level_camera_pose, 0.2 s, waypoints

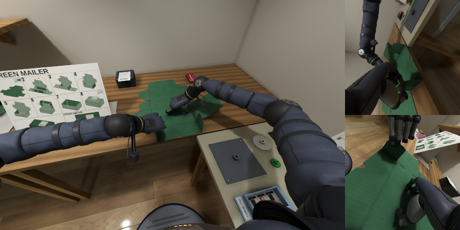R 25 515 477, -3 100 8, -99 -2 -15, 32, tips 15 15 108, 16 79 109, 6 44 75, -10 40 66, -21 39 59. L -76 463 338, -10 88 47, -95 6 -31, 0, tips 17 -35 106, 19 -53 108, 6 -44 74, -10 -40 66, -22 -39 60. Base. Head -11 47. Camera 515, 0 73 68, 100 0 0
R506629369497600508401498485032t500500500i500500500m500500500r500500500l500500500 L481616335490588547405506469000t500500500i500500500m500500500r500500500l500500500 B500500500 E500500

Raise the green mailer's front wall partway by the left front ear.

R507633369499600507401500485040t501497502i498512504 L481616335486588545405501469000t500496500i500501499r500500501
